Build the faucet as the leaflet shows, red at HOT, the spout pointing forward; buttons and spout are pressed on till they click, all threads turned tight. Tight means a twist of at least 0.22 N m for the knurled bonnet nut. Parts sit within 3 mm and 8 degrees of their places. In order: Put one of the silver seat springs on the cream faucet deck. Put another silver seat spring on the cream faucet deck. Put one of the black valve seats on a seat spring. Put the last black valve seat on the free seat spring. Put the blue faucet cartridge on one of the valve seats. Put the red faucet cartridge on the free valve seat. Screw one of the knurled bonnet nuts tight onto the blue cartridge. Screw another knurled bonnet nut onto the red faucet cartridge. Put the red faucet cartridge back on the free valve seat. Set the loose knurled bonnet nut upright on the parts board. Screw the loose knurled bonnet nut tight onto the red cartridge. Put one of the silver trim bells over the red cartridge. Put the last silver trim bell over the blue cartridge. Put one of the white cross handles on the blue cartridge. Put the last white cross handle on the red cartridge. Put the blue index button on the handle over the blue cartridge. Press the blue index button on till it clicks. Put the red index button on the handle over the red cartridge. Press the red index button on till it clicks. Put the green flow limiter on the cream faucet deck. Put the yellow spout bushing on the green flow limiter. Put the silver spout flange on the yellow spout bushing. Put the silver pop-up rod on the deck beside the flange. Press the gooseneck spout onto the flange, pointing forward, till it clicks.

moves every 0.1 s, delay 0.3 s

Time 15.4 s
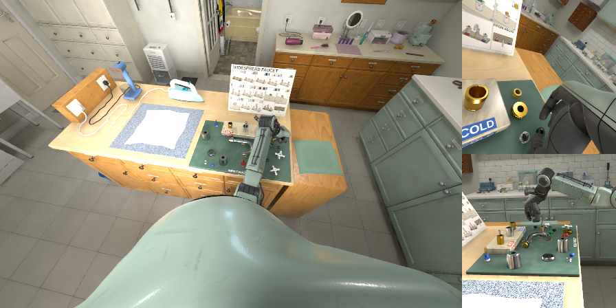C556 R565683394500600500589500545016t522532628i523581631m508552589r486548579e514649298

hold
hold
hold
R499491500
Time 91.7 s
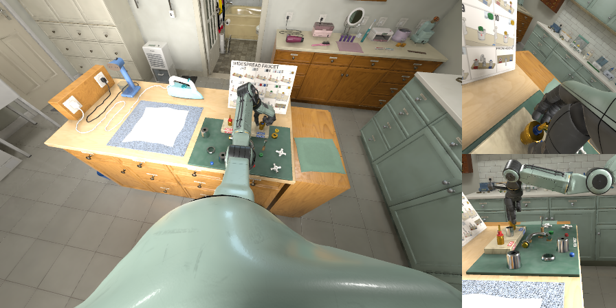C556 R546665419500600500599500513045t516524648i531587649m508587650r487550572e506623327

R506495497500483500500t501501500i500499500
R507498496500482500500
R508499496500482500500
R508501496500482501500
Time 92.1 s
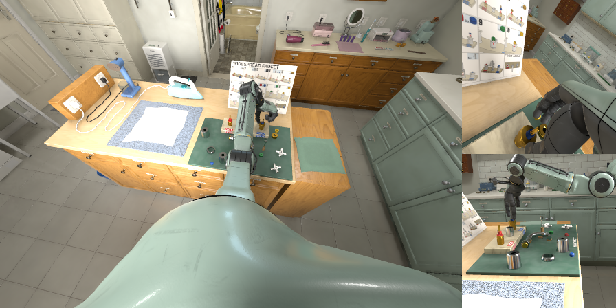C556 R548661418500600500594500533045t519524649i531588650m508588649r487548579e508628322

R508502495500481501500
R509502495500481500500
R509503495500482500500
R509504495501482500500
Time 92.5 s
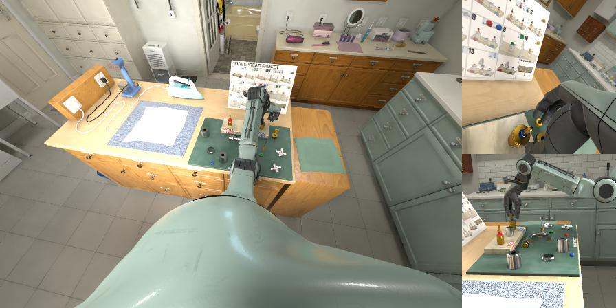C556 R551661416500600500581500558045t519524649i531588650m508588649r487548580e512634316

R509505495501482500500
R509504495500482500500
R509505495500482500500
R510505495500482501500
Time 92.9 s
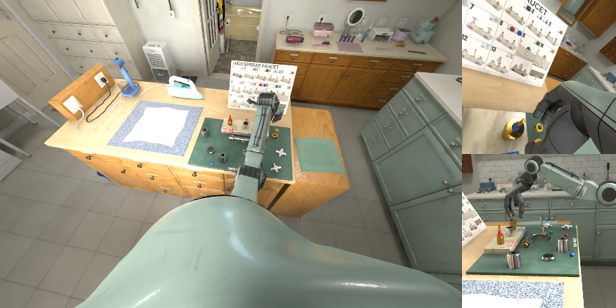C556 R555663414500600500561500579045t519524649i531588650m508588649r487548580e517638311

R510506495500482501500
R509506496500481500500
R508506495500481500500
R509506495500482501500
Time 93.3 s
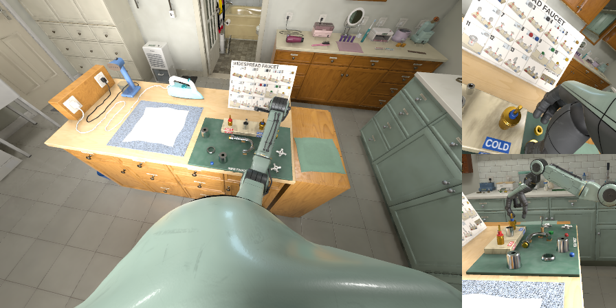C556 R560665412500600500537500593045t519524649i531588650m508588649r487548580e522639308

R509507495500482501500
R508507496500482500500
R508508496500482500500
R507508496500482500500
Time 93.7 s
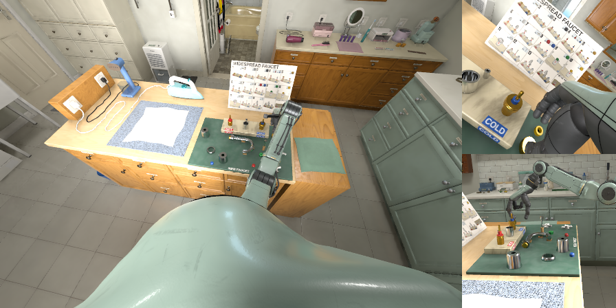C556 R563668410500600500509500600045t519524649i531588650m508588649r487548580e528637307

R506508497501483500500
R504508498500485501500
R502508498500490501500
R500510499500495500500
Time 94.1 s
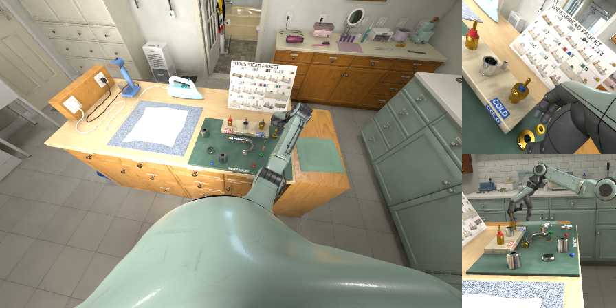C556 R566672408501600500481500598045t519524649i531588650m508588649r487548580e534634307

R500511500
R500507500
R500504500
hold
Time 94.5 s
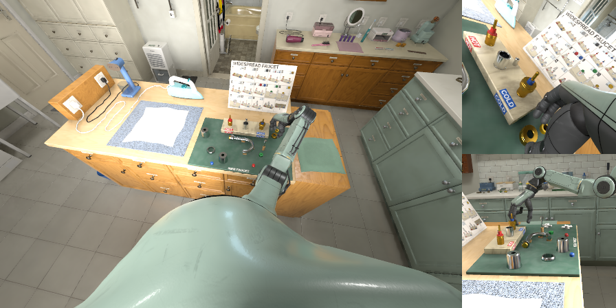C556 R567676408500600500471500596045t519524649i531588650m508588649r487548580e536632308

hold
hold
R499505500t500502500i500498500m500498500
R499510500t501507499i500497500m500497500r500500499
R500512499t500501500i500499500m500500501r500501500
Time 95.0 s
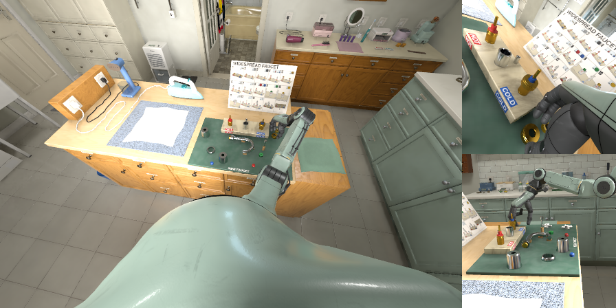C556 R567677408500600500472500596045t519524649i531588650m508588649r487548580e536632308

R500511499t500504500i500498500m500499500
R500506500t500498500i500500501r500500501
Rt500499500i500500501m500499500
Ri500501500
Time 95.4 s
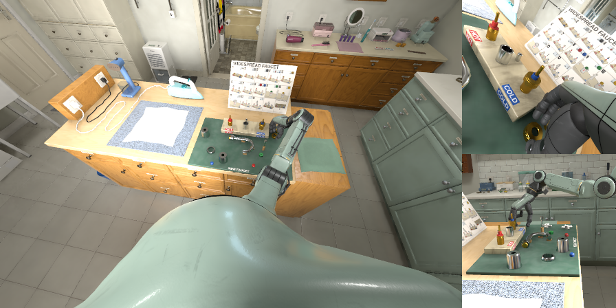C556 R567681408500600500472500596039t520528648i531586650m508587650r487549579e536633308

hold
Rt500501500i500496499m500498500
Rt500504500i500494500m500495500
Ri500495500m500495500
Rt500504500i500495500m500495500
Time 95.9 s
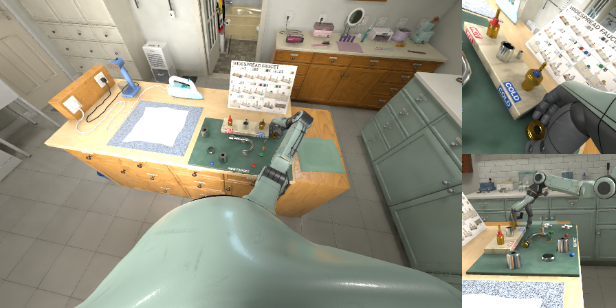C556 R567682408500600500472500596039t520527648i531585650m508586650r487548580e536633308

Rt500499500i500501500m500498500
Rt500506499i499496499m500497499r500500499
Rt501514497i499493498m500495498r500500496
Rt501517496i499491498m500493497
R500499500t501513497i499493498m500495498r500500496
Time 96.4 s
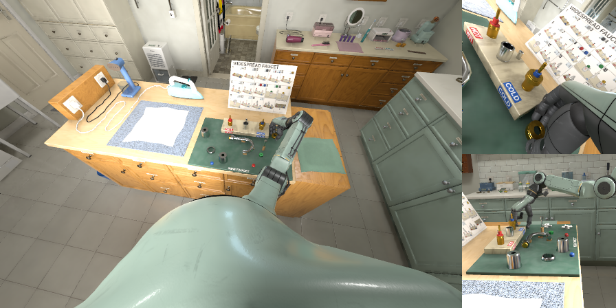C556 R567682408500600500472500596034t519528649i531581650m508581650r487548580e536633308

R500491500t501513497i499492498m500494498r500500497
R499480500r500500497
R497467501500501500500r500500497
R494459502500502500500t501514497r500501497
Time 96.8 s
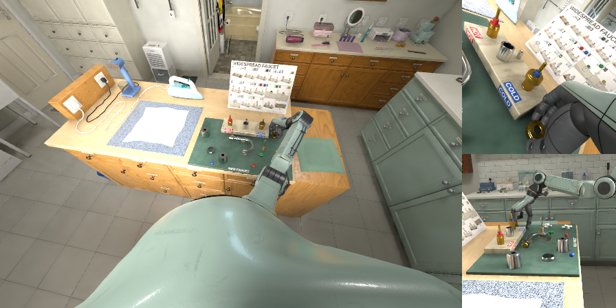C556 R567682408500600500472500596031t520531648i531580650m508580650r487548576e536633308

R486455504500504500500t501516496i499491498m499493497r500501497
R478456506500506500500t502518496m499492498r500501497
R469461509500507500500t502519495i499490497m499491497r500501497
R462467511500507500500
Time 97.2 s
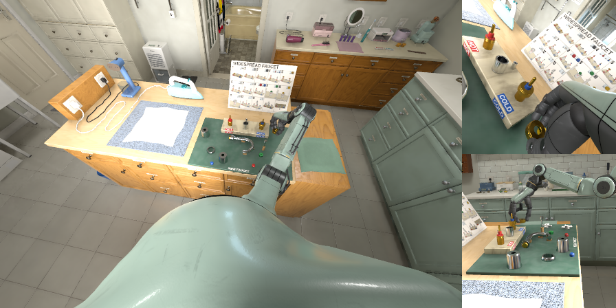C556 R565667409500600500474500597031t519531648i531580650m508580650r487549572e535632310

R456476512499507500500r500501498
R453483512499508500500
R452488513500508500500
R451493514500508500500
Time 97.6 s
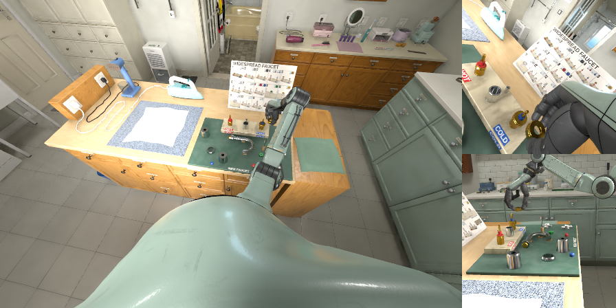C556 R551651413500600501485500599030t520531648i531579650m508580650r487550568e526632314

R450497514500508500500
R450500513500508500500
R451504513500508500500
R452507513500508500500
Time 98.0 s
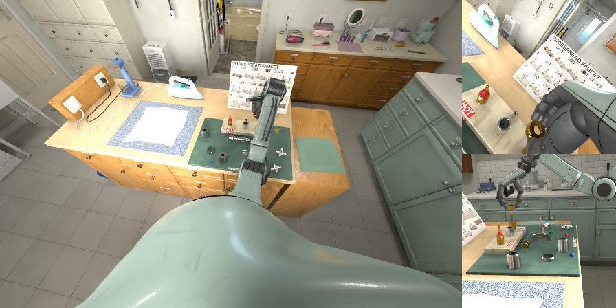C556 R529646419500600500497500600030t520531648i531579650m507580650r487551568e514632317

R456509512501507500500
R462510510501507500500
R474510507500507500500
R485508504500505500500
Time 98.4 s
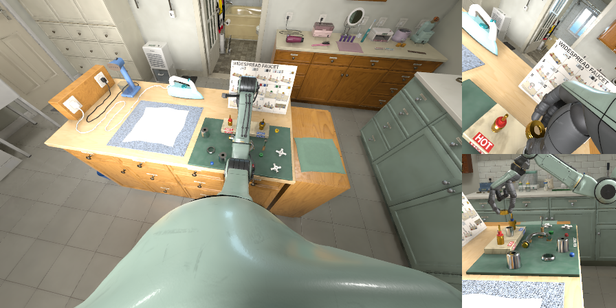C556 R507649424500600500510500600030t520531648i531579650m507580650r487551568e501633319

R493505502
R498503500
hold
hold
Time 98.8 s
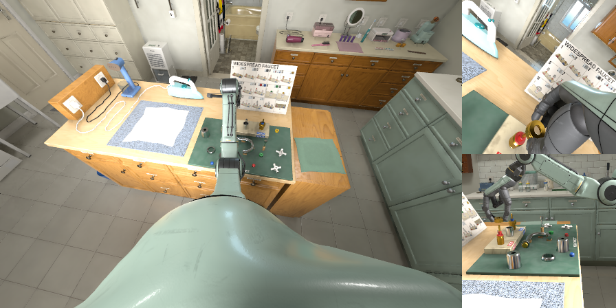C556 R497653427500600500518500598030t520531648i531579650m507580650r487551568e496633319

hold
R501503500
R501507501
R500512501500501501500
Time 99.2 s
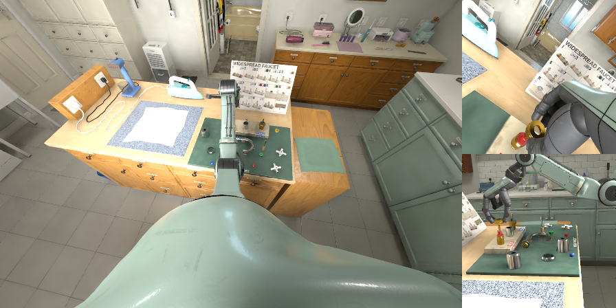C556 R497653427500600500518500598030t520531648i531579650m507580650r487551568e496633319

R500515500
R500516499
R500515500
R500513500500505499500
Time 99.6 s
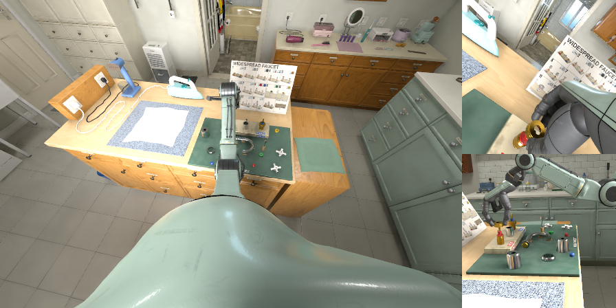C556 R497658427500600500519500598030t520531648i531579650m507580650r487551568e496634317

R500511500500511499500
R499508500501513500500
R499506500501513500500
R499506499500513500500
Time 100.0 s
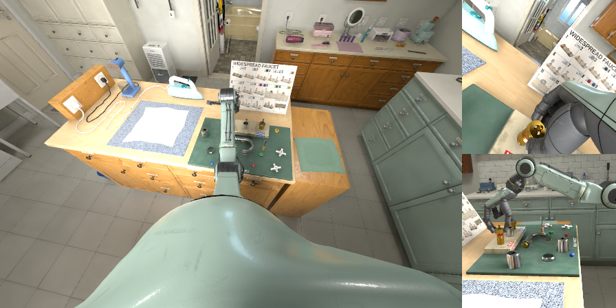C556 R497664427500600500527500596030t520531648i531579650m507580650r487551568e495636316

R500507500499513500500
R500508500499513500500
R499508500499513499500
R499508500499513499500
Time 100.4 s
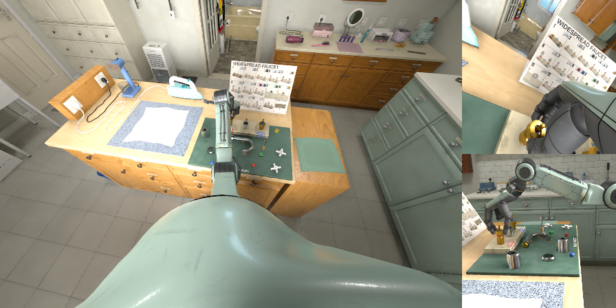C556 R497665428500600501546499589030t519531648i531579649m507580650r487551568e492635317

R499507500499512500500
R499507500499507500500
hold
hold
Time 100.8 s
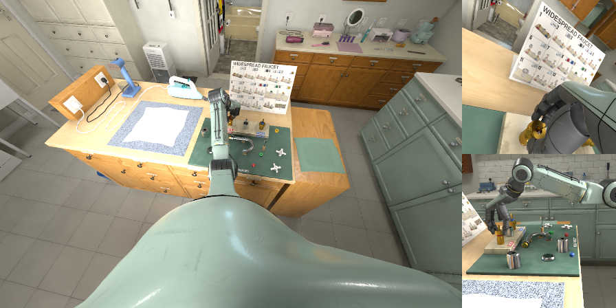C556 R497665428500600501562500578030t518531648i531579649m507580650r487551568e490633319

R500508500t502514497i498494499m501494498r500501500
Rt501505499i499498499m500498499
Rt500499500i500501500m500501500r500499500
R500509500498500500500r500499500
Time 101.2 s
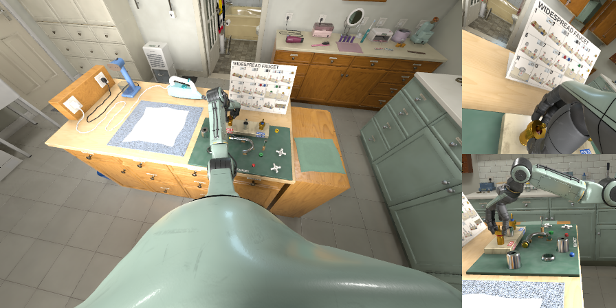C556 R497666428500600501564499577030t518531648i531579649m508580650r487551567e489632319

R502510502495500503500t500499500m500501500
R505509505492500507500i500501500m500501500
R507506508491500509500t500497500i500503500m500503500
R508504510491500508500t501494500i500507500m500507500r500499503
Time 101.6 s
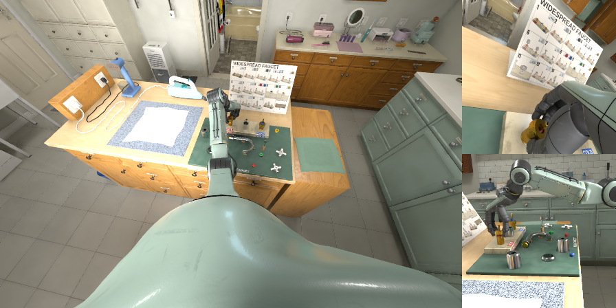C556 R497669428498600497564504577033t518529648i531580649m508581650r487550568e490631320

R502502512494500505500t501495500r500499506
R497500514i499505501r500497508
R498499516t502502500r500499507
R502499516t502504500r500500506
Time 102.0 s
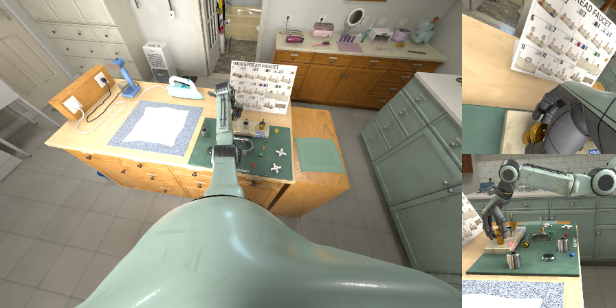C556 R499671431487598484562520575048t518520649i531586649m508587650r487549570e493620329

R508499514t501505500m501500500
R513500510t500505500r500500503
R516500505t498505499
R517500499
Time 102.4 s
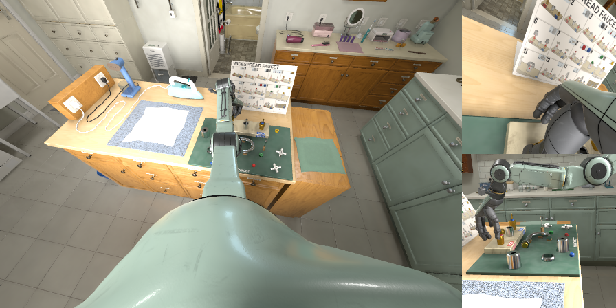C556 R499671438487598484562520575050t522520649i531588650m508589650r487549578e494610335

R516500493t494502499
R512502488t495500500
R506501486t498499501
R501501484t499497501
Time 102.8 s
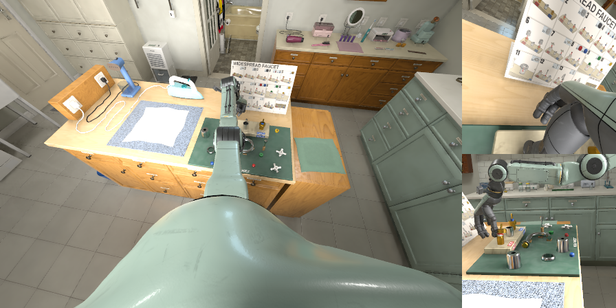C556 R506670438487598484563520575044t520525648i530588650m509588650r487548580e497610335

R495500485
R490500487t501496500
R486500492
R483501496t503496501
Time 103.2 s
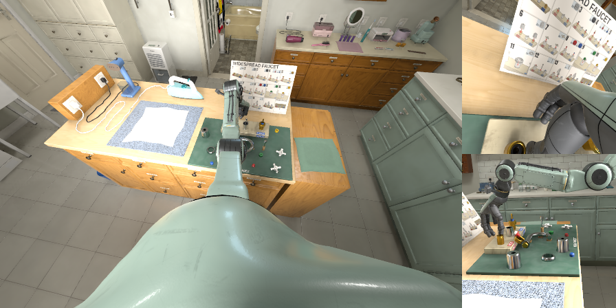C556 R507671432487598485562520576044t518525648i530588650m509588650r487548580e498620329

R483500503
R485500508t505500501
R490500513t504503500
R495500516
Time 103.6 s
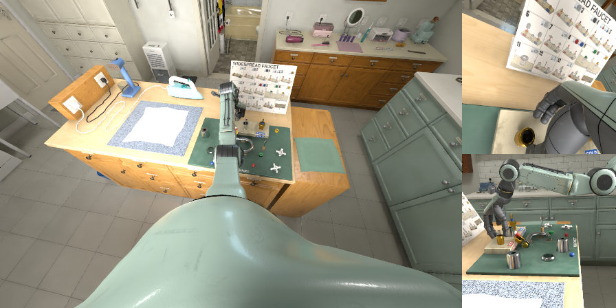C556 R501671430487598485562520576050t517520649i530588650m509588650r487548580e495622328

R501499516t501504499
R506499514t500504499
R512500511t499504499
R515500507
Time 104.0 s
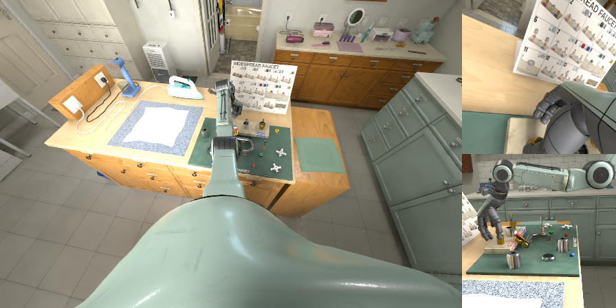C556 R498671436487598484562520576049t522521649i530588650m509588650r487548580e493613333

R516500501t498502500
R516500495t496501500
R513500490
R508500487t498498500
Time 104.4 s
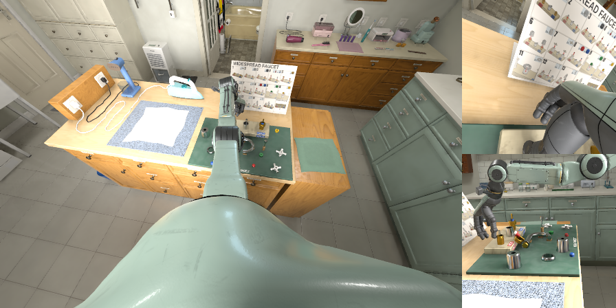C556 R504671439487598484562520575044t523525648i530588650m509588650r487548580e496608336

R502500484
R497501484t499496501
R492500486t500496501
R487500489t501495501
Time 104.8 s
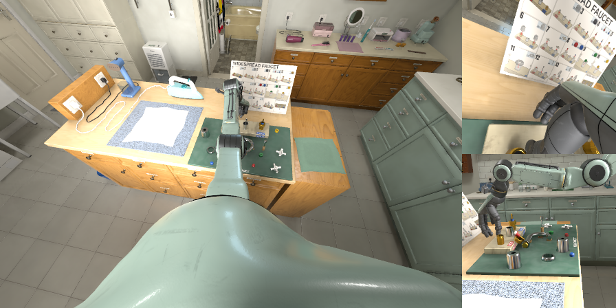C556 R508671434487598485562520576043t519527648i530588650m509588650r487548580e498617331

R484500495
R483500501
R484500507t503500500
R487500512t504501500
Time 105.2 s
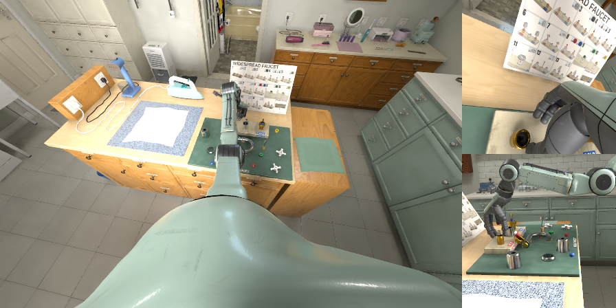C556 R503671429487598485562520576048t517522649i530588650m509588650r487548580e496623327

R493500515t503503500
R499500516t502504500
R505499516t501504499
R510499513t500504499
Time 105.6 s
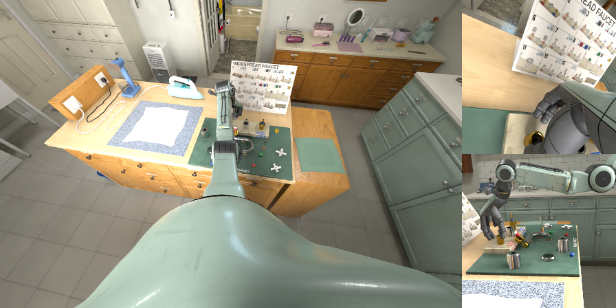C556 R498671433487598484562520576050t520520649i530588650m509588650r487548580e493617331

R514500509t499503499
R516500504t498502500
R516500497
R515500492t497500500
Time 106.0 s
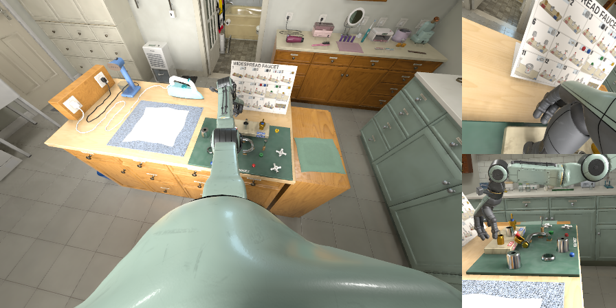C556 R501671439487598484562520575046t522524648i530588650m509588650r487548580e495607336

R511500487t499499500
R505500484t499498500
R499501483
R494500484
